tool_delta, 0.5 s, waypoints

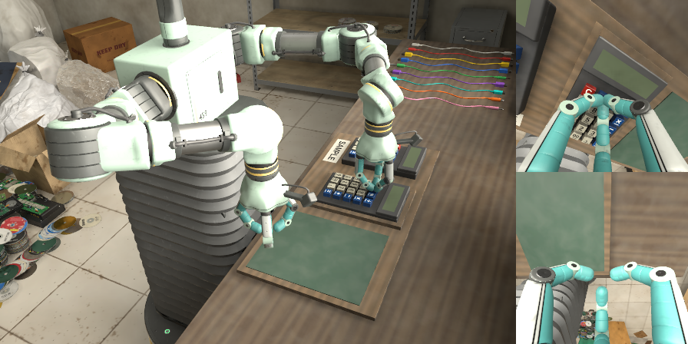R -27 623 680, 1 100 0, -86 1 -52, 26, tips 0 -21 132, 19 11 132, -18 10 133. L 230 688 908, 1 100 -1, 55 -1 -83, 0, tips 0 10 146, 7 -2 146, -6 -2 146. Base. Camera 744, -4 57 82, 100 8 0

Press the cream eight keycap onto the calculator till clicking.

R503500502499499499501t500500500i500500501m500500500 L490480492502500501531t500475485i470516475m530516475 B500500500
